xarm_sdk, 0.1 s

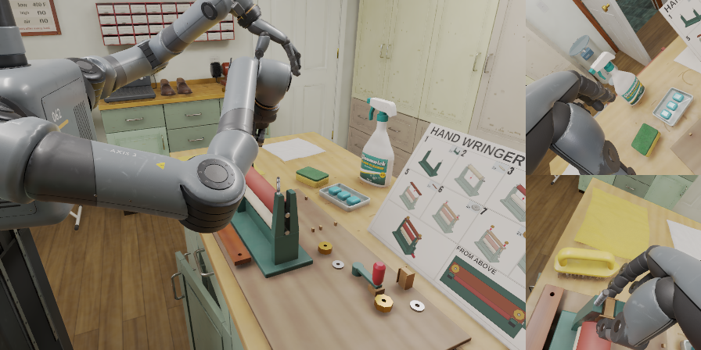R 467 138 181, -22 -16 -96, 2 98 -17, 12, tips 17 27 123, 25 66 125, 6 45 63, -14 43 56. L 569 252 367, 0 0 -100, -100 0 0, 96, tips 17 13 122, 29 -106 123, 6 -107 125, -18 -107 121. Base. Camera 365 -676 503, 16 89 -42, 98 -18 -2
right.set_servo_cartesian([467.2, 138.3, 180.7, -169.8, -12.6, 176.3])
right.set_gripper_position(106)
right.move_thumb(17.0, 27.0, 123.4)
right.move_index(25.2, 66.1, 124.8)
right.move_middle(5.6, 44.9, 63.0)
right.move_ring(-13.6, 43.2, 56.0)
left.set_servo_cartesian([568.9, 252.4, 366.8, 180.0, 0.0, -90.0])
left.set_gripper_position(850)
left.move_thumb(16.9, 12.7, 121.9)
left.move_index(29.1, -106.0, 123.5)
left.move_middle(5.6, -106.9, 124.6)
left.move_ring(-18.0, -107.0, 121.0)
base.move(0.0, 0.0, 0.0)

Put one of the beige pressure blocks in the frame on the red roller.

right.set_servo_cartesian([467.4, 138.4, 187.5, -169.9, -12.5, 176.3])
right.set_gripper_position(195)
right.move_thumb(17.0, 18.0, 123.5)
right.move_index(26.2, 75.1, 124.8)
right.move_middle(5.6, 43.9, 67.0)
right.move_ring(-13.6, 41.2, 60.0)
left.set_servo_cartesian([568.8, 252.4, 367.0, 180.0, 0.0, -90.0])
